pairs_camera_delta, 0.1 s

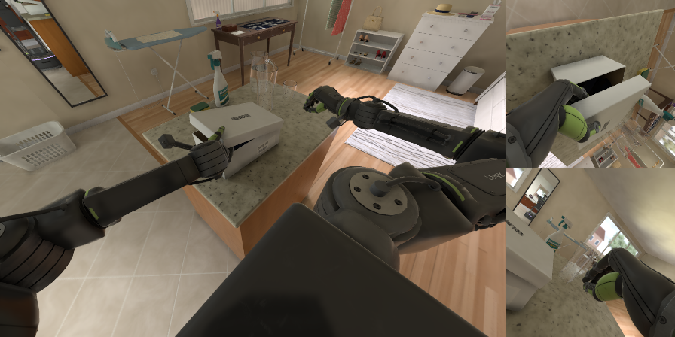R 206 -230 637, -31 4 95, -39 -92 -9, 0, tips 15 41 124, 21 51 126, 4 49 125, -12 51 122, -27 53 110. L -104 -110 549, 16 -75 64, 29 -58 -76, 18, tips 14 -26 124, 21 -64 125, 4 -55 122, -12 -59 122, -28 -66 110. Camera 532, 0 -64 -77

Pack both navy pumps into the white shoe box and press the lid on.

R: position x=+0 y=+0 z=+0 thumb thumb_x=+1 thumb_y=+3 thumb_z=-1 index index_x=+0 index_y=-3 index_z=-1 middle middle_x=+0 middle_y=-1 middle_z=-1 ring ring_x=+0 ring_y=+0 ring_z=+0 little little_x=+0 little_y=+1 little_z=+0 | L: position x=-1 y=+2 z=+1 rotation rx=-5.1 ry=+1.2 rz=-1.7 grip=+40 thumb thumb_x=+1 thumb_y=+18 thumb_z=+0 index index_x=+0 index_y=-21 index_z=+0 middle middle_x=-1 middle_y=-20 middle_z=+3 ring ring_x=+0 ring_y=-25 ring_z=+0 little little_x=+0 little_y=-25 little_z=-2
